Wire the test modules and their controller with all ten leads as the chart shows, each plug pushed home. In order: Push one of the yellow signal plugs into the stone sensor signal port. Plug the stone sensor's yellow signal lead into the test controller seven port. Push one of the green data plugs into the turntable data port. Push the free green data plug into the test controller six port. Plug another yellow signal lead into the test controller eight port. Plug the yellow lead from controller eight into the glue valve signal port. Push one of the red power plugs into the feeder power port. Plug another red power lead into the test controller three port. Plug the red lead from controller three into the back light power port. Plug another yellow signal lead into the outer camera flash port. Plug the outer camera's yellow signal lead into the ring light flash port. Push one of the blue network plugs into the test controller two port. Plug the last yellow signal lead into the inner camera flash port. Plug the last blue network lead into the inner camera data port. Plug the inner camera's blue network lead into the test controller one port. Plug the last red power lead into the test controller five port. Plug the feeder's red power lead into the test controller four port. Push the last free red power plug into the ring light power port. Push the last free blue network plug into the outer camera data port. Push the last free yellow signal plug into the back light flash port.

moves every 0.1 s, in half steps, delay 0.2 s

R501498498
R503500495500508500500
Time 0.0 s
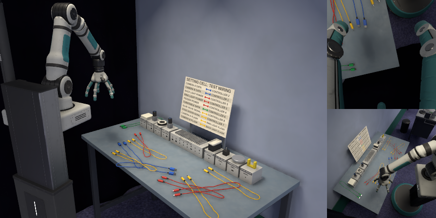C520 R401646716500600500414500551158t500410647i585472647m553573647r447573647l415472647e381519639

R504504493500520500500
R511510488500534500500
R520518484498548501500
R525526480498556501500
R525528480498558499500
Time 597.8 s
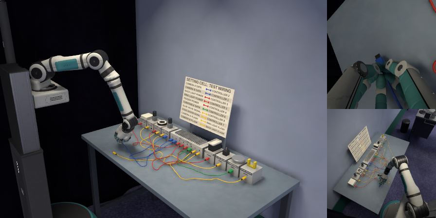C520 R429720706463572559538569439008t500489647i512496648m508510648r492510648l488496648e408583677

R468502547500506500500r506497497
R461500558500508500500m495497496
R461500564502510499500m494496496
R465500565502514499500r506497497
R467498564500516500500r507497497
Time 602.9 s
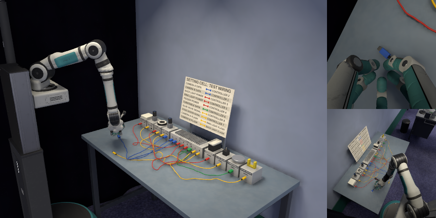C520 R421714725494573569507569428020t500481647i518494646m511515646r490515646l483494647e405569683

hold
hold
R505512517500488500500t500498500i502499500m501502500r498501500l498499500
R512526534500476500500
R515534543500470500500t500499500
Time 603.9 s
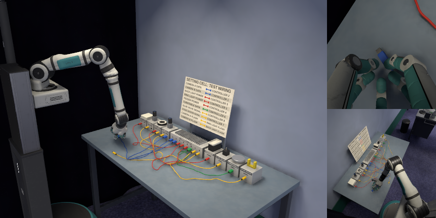C520 R423723733477573564524568431024t500480647i519494646m512516646r488516646l481494647e408579692

R499514502
R498508501r500502501
Rm501504502r500504502
Rt500502500i499501500m501504503r501504502l502501500
Rt500505500i495502500m499501502r503501502l505502500
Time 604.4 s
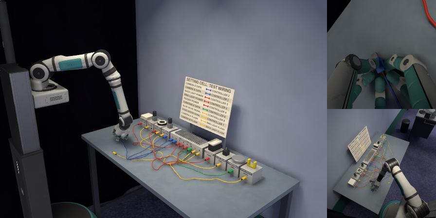C520 R424728736472573562529568433020t500480647i520494647m511512644r488512645l481494647e410585695

R496506501t500505500i492503500m497498502r505498502
Rt500505500i495501500m498500502r503500502l505502500
Rt500505500i495502500m500502502r500504502l505502500
Rt500501500i497501499m499502501r502502501l502501499
Rt500504498i492503496m496498498r505497498l507503496
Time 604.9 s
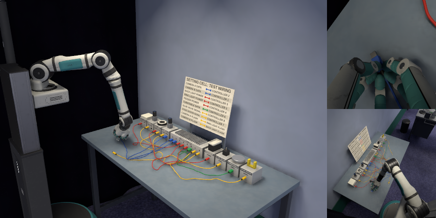C520 R424728736472573562529568433009t500486647i514495647m508508645r491508646l485495647e410586695

Rt500505497i490504495m494495497r507495497l510503495
hold
hold
Rl508504495
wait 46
R496496501
R496492501
R496484501
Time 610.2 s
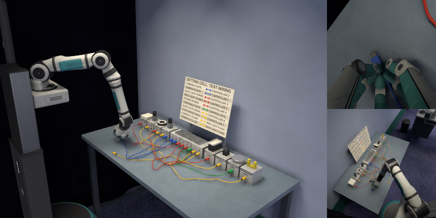C520 R424729736472573562529568433005t500490645i512496647m508507645r492507646l488495647e410586695

R498474499i492503495
R498462499t500499502i499501500m500503501r502501501l500501501
R498456499t500499500i497501498m498500499r502500499l502501499
R498468499t500503498i491503495m495495496r506495496l508503496
Rt500508496i485505492m491489493r510489492l514505492
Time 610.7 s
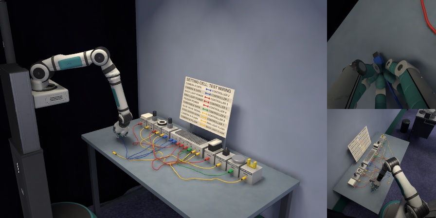C520 R424722736472573562529568433008t500489646i512496647m508509646r492509647l488496647e409581695

Rt500509495i485505491m490489492r510488491l514505491
Rt500508496
Rt500498501i499500499m499501500r501501500l500501500
Rt500501499i494502496m496497497r505496497l505502497
R499498498t500505497i489504493m493492494r508492494l510504494
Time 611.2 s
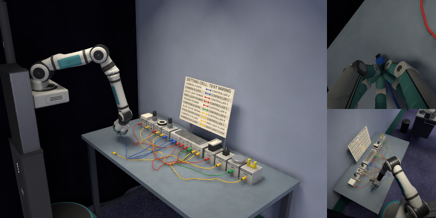C520 R424720736472573562529568433004t500491645i510497646m507508646r493507646l490496646e408577695

Rt500509495i485505491m491489492r510488491l514505491
Rt500508496
hold
hold
R498494515502506499500
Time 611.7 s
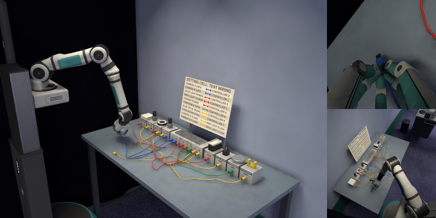C520 R424720736472573562529568433004t500491645i510497646m508508646r493507646l490496646e408577695

R500488534502512499500
R502482554504520501500
R510476568507530502500
R523472568511538503500
R533470561513544502500
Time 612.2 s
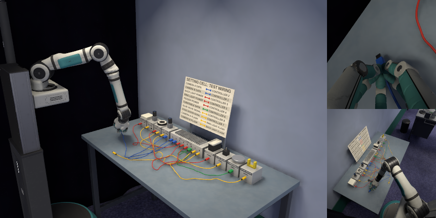C520 R425717745479572567521570432004t500491645i510497646m508508646r493507646l490496646e407576699

R539474553516550499500
R542478544518554499500
R544488522520556498500
R548496498519558494500
R552502478517560493500
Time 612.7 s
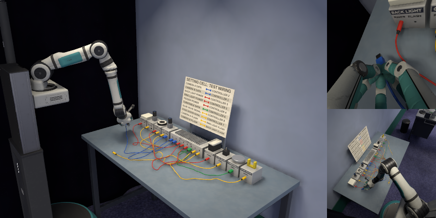C520 R436711760510562578491579439004t500491645i510497646m508508646r493507646l490496646e405573706

R557504466516558491500
R559512461517556489500
R560524463517554489500
R559538474515546487500
R554546486511538488500
